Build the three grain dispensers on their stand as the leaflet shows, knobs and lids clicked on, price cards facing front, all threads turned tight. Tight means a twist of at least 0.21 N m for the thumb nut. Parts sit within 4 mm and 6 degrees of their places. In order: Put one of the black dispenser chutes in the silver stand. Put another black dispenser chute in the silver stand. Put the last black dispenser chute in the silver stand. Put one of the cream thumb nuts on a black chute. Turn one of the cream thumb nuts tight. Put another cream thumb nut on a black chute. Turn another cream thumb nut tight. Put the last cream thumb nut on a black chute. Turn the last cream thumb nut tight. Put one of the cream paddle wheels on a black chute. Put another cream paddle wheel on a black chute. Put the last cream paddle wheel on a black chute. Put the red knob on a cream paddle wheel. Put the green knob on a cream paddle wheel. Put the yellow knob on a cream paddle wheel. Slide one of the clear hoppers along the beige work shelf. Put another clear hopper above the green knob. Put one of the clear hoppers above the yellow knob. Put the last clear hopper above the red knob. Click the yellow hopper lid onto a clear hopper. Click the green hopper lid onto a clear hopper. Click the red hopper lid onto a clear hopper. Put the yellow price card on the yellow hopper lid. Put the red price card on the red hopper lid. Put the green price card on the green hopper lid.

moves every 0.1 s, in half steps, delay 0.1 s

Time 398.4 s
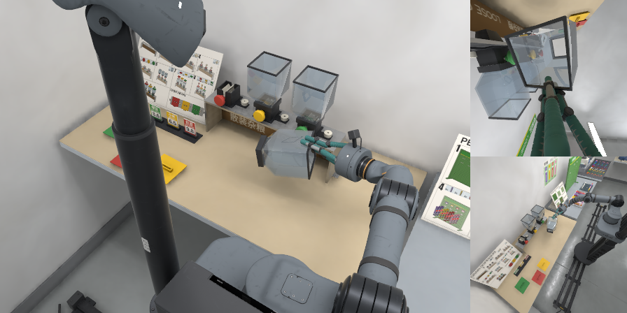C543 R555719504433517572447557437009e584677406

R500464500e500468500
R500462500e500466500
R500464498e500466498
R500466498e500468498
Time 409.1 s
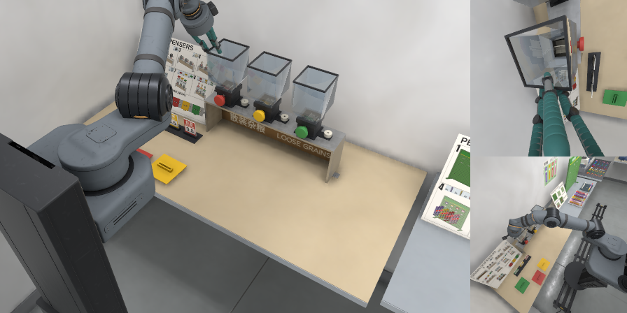C543 R482695603529588539502540408028e455613519

R480446471498502500540
R471444451496510499540
R461466436492522499540e472460470
R451498422488534498540
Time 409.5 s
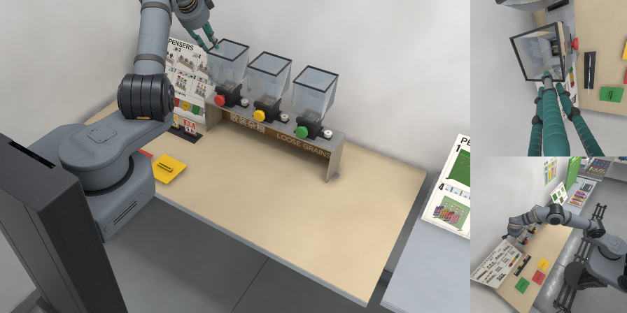C543 R477686596531588536497539408040e451603512

R444526413484542500540
R442550413482548501539
R442566413479552503500
R442578416479552505500
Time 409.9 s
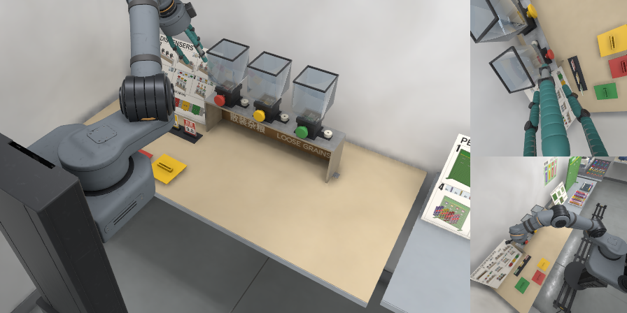C543 R466691580537591519472530409071e444602512

R443584421481552507500
R443586421482552510500
R445586423484552510500
R444586425484550512500
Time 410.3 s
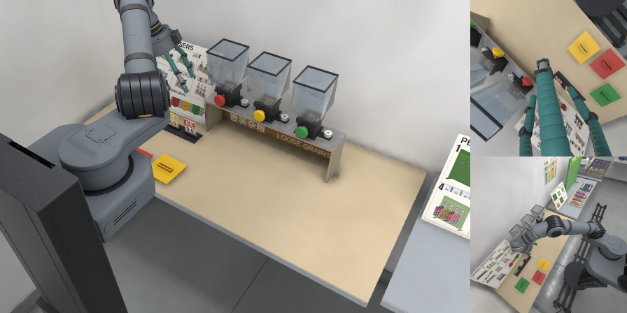C543 R453709562534594492437516424092e437611518

R446586429486550514500
R449592436488550514500
R456598445491550517500
R464608456493550517500
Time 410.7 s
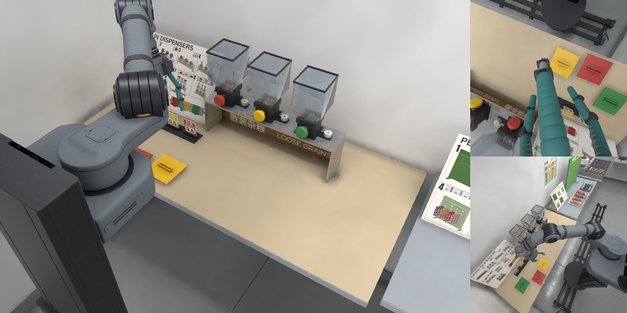C543 R441728547518594471412502452092e435624522

R474614470495550518500
R482618483497550520500
R491614495499548520500
R496598501502542516500e546600489
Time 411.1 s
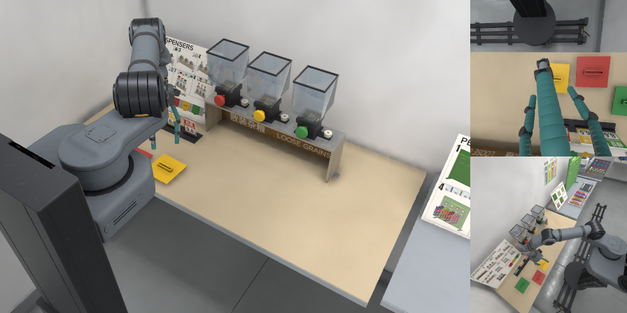C543 R435753539494593463401489489092e442643524

R497578504502532512500
R499544504503518507500
R501516504504506503500
R501502504
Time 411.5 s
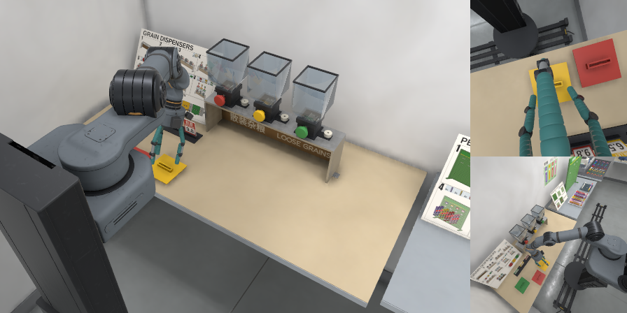C543 R434770539477591466403480513092e448661522

hold
hold
hold
R497516495504500501500
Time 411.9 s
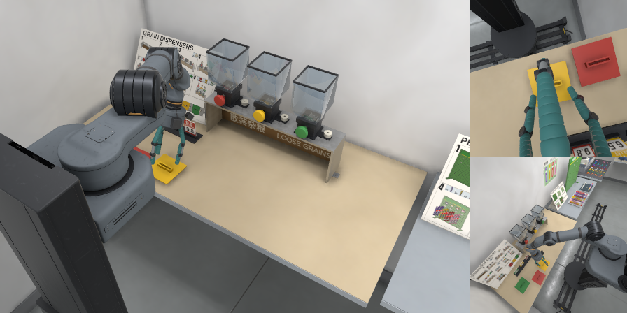C543 R434770539477591467403480513092e449661522

R491534491504500499500
R490538488
R491532493
R497520493502500500500
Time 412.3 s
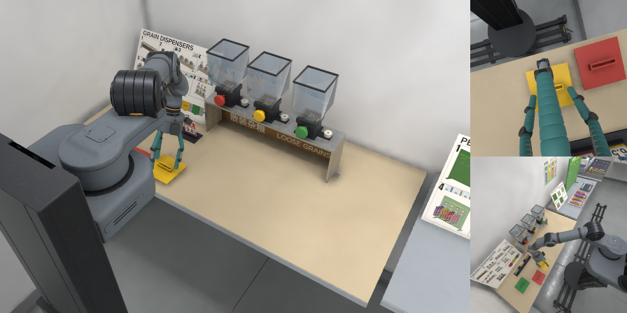C543 R433775537477592468403480513092e448664521

R498506498
hold
R500500500500500500460
R500500500500500500460
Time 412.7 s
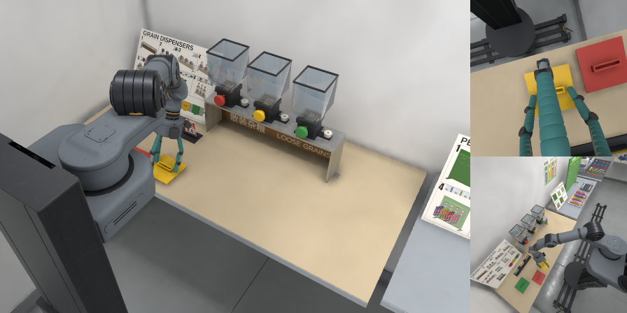C543 R432778537477592469403480513092e447666520

R500500500500500500460
R500500500500500500460
R500500500500500500460
R500500500500500500490
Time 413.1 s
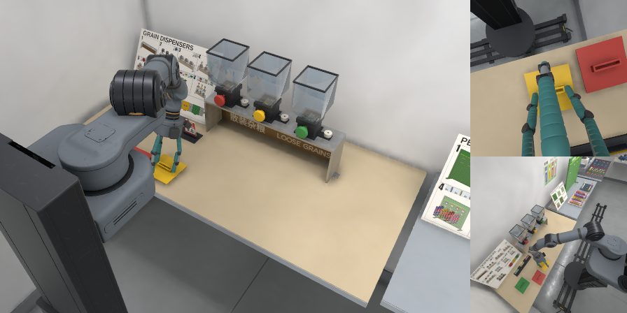C543 R432778537477592469403480513078e447666520

R500500500500500500490
R500500500500500500490
hold
hold
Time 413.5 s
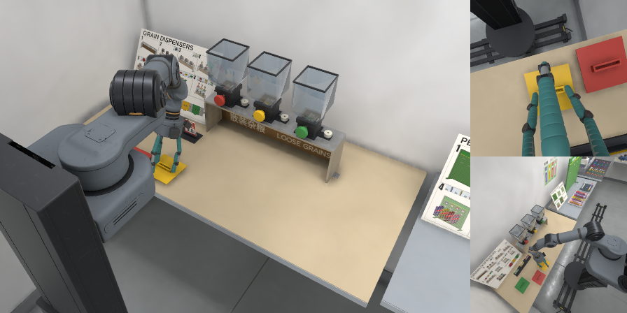C543 R432778537477592469403480513077e447666520

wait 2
R500474500
R500450500
R502460498
R500486498
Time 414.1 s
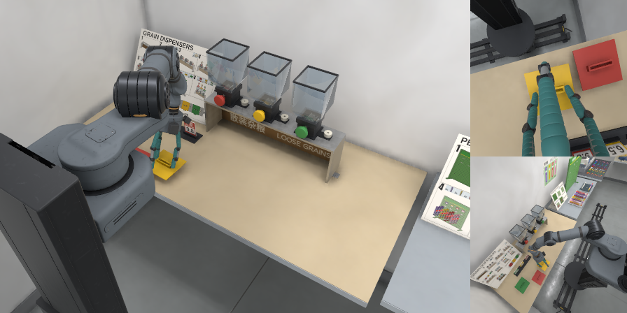C543 R432771537477593470403480513077e448659521

hold
R498500502
hold
hold
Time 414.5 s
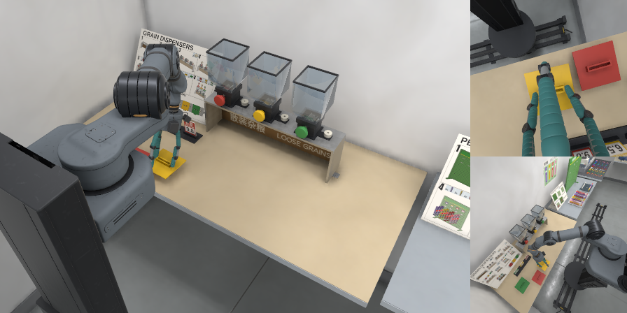C543 R432771537477592469403480513077e448658521

hold
hold
R520478503500478500500
R540454502500456500500
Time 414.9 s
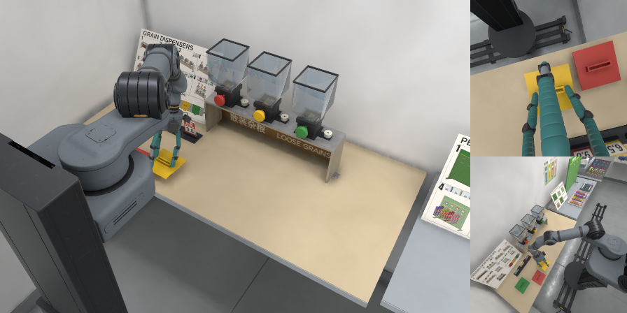C543 R433770537478592468403480511077e448658521

R552440502500442500500
R558434503498434500500
R562430503498432500500
R562430503498432500500e500448498
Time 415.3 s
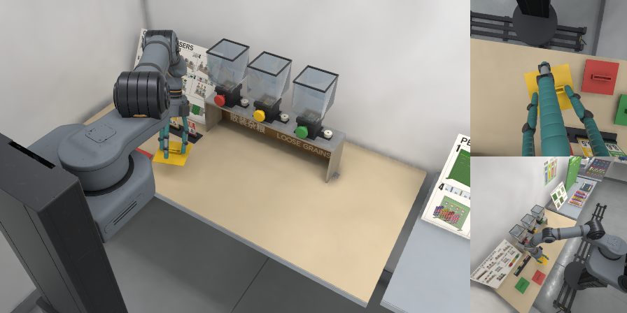C543 R444757538493592463408480467077e449649524

R562430503498432498500e498446498
R562430503496432497500
R562428507498430500500
R562432505498430500500
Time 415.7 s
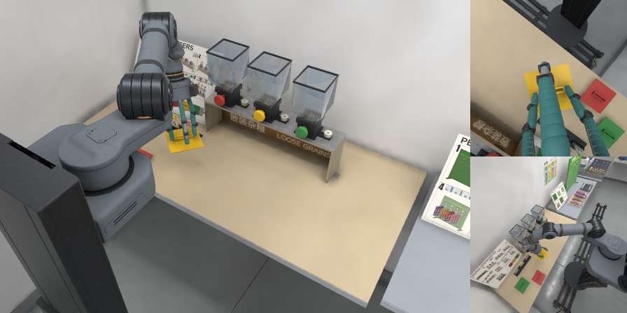C543 R458742539513592464436480426077e449635523

R562430505498432498500
R562430505498432498500
R560430507498432500500
R559432509498434500500
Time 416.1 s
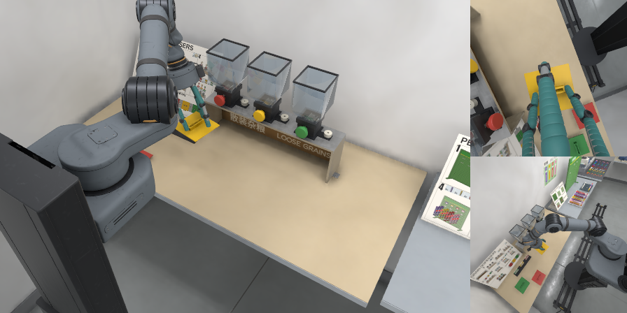C543 R471727540530592475481480404077e450619517

R559432509498434500500
R559430509498434500500
R557430509500434500500
R558432507500434500500
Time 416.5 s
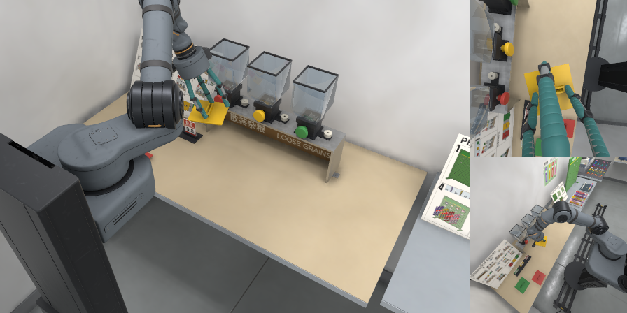C543 R484711542538592493531480407077e455604507

R558432507500434500500
R557434509498434500500
R555434510498434500500
R555434508500434500500
